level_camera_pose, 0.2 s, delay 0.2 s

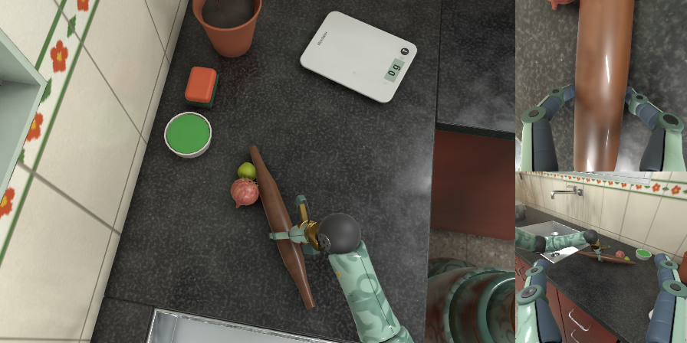R 448 553 354, -91 7 -41, -42 -17 89, 83, tips 0 -50 96, 0 49 97. L 21 857 200, -48 85 22, 87 41 29, 34, tips 0 22 96, 0 -23 96. Camera 1733, -3 93 35, 100 4 0
R612638339409507459458483589083t500500500i500500500 L505714300452585522587541529034t500500500i500500500

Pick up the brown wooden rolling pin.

L498714300456589514579531553019t500464476i500546459
